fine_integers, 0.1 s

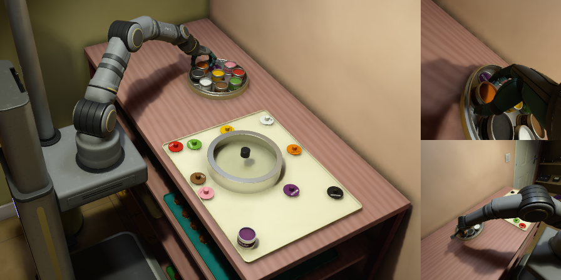R 593 307 41, 7 12 -99, 99 -11 6, 57, tips 13 5 105, 17 74 105, 4 74 105. Base. Camera -244 -1098 1141, 40 62 -67, 86 -50 5
59276,30709,4091,-22939,-20705,-2052,5663,1282,453,10465,1723,7376,10528,365,7375,10515,0,0,0

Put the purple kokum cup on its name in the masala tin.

58506,28704,7087,-22968,-20735,-2071,6217,1282,157,10465,1723,7674,10528,365,7671,10515,18,23,-1
